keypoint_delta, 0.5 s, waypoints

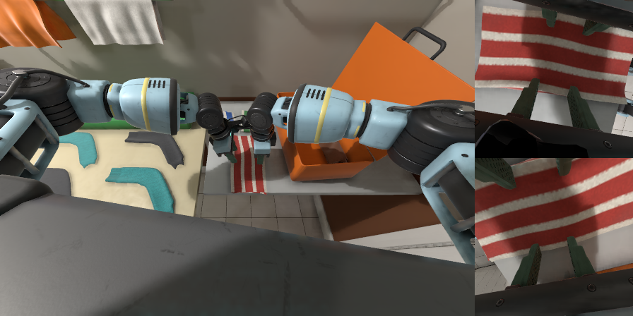R 82 484 320, 7 100 0, 3 0 100, 39. L -13 479 325, 29 96 0, -3 1 -100, 43. Base. Head 9 57. Camera 1306, 0 84 54, 100 0 0

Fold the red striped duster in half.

R502501503504500501498500501 L503501495503499501497500501 E500500
